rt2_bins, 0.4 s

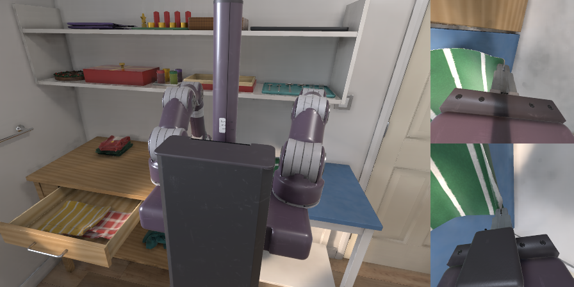R 659 -264 943, 75 -4 -67, 67 7 74, 2. L 648 227 934, 73 0 -68, 68 -6 73, 2. Base. Camera -531 -90 1537, 88 21 -42, 23 -97 1

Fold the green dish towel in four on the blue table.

0 101 127 118 130 125 142 255 93 128 118 126 124 114 254 128 128 128
